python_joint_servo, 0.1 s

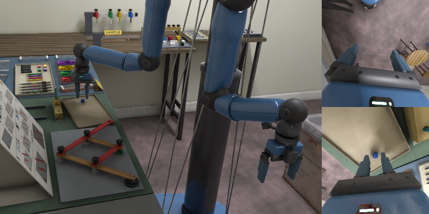R joints 50 -4 99 0 -95 76, 294 -469 840, 0 0 -100, 82 -58 0, 33. L joints 90 -10 123 0 -113 -20, 80 498 938, 0 0 -100, -94 34 0, 94. Torso joints 770. Base. Camera 925 1015 1604, -53 -72 -45, -82 56 7
right.servo_j([0.866, -0.069, 1.735, -0.003, -1.666, 1.319])
right.gripper.move(0.033)
left.servo_j([1.570, -0.168, 2.142, 0.000, -1.974, -0.351])
left.gripper.move(0.094)
torso.move(0.770)
base.move(0.000, 0.000, 0.000)

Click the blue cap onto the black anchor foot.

right.servo_j([0.867, -0.069, 1.693, -0.003, -1.623, 1.318])
right.gripper.move(0.031)
